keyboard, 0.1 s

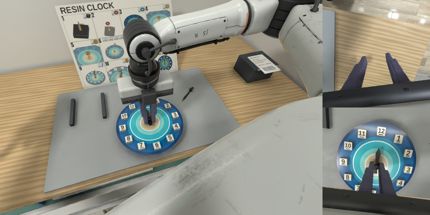R -38 411 276, 0 100 0, 96 0 27, 13. L -498 343 127, 0 100 0, -82 0 -57, 50. Base. Head -32 52. Camera 471, 0 79 61, 100 0 0

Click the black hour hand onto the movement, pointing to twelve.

R> z15
